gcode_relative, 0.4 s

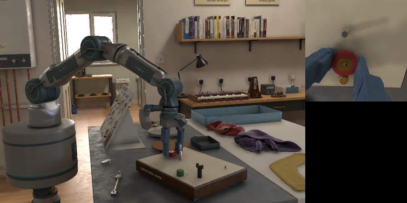R 547 -471 70, -7 -2 -100, -96 -26 7, 37. Base. Camera 309 -1601 460, 16 97 -16, 99 -17 -3

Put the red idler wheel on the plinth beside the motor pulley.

G91 G1 X0.4 Y-0.8 Z-0.3 A0.0 B0.0 C0.0 S47.7
